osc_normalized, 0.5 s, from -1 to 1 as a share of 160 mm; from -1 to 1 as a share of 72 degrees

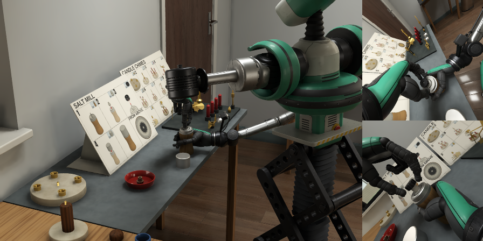R 426 285 65, 2 99 -10, 100 -1 5, 0, tips 15 36 121, 20 59 123, 5 40 115, -12 51 120, -27 94 107. L 423 247 139, -1 1 -100, -66 75 2, 32, tips 16 -23 124, 24 -71 126, 6 -70 125, -10 -40 65, -21 -39 59. Base. Camera -1098 1409 899, 75 -56 -37, -60 -80 0

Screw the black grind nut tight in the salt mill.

[0.000, 0.000, 0.000, 0.000, 0.000, 0.000, 1.00, 0.000, 0.000, 0.000, 0.001, -0.010, -0.003, 0.000, 0.000, 0.000, 0.000, 0.000, 0.000, 0.000, 0.000, 0.000, -0.004, -0.005, 0.009, -0.002, -0.007, 0.600, 0.33, 0.000, 0.000, 0.000, 0.000, 0.000, 0.000, 0.000, 0.000, 0.000, 0.000, 0.000, 0.000, 0.000, 0.000, 0.000, 0.000, 0.000, 0.000]
